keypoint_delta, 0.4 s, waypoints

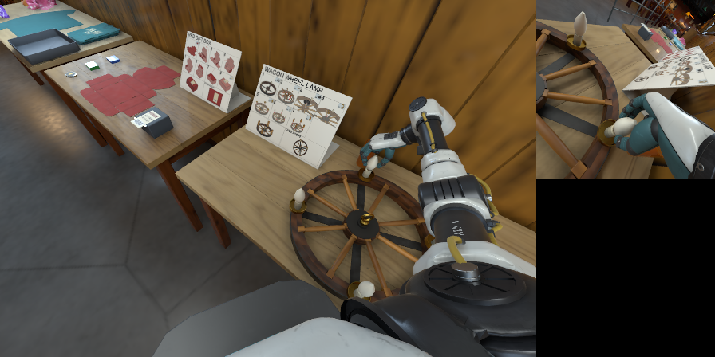R 380 589 538, 0 100 -2, -91 1 41, 30, tips 15 24 125, 24 69 126, 7 69 125, -10 40 66, -21 39 59. Base. Camera 1503, 0 78 62, 100 0 0

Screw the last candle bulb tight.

R500500498473501495524500505t501513497i499494498m500495497r500500497l500500497 B500500500
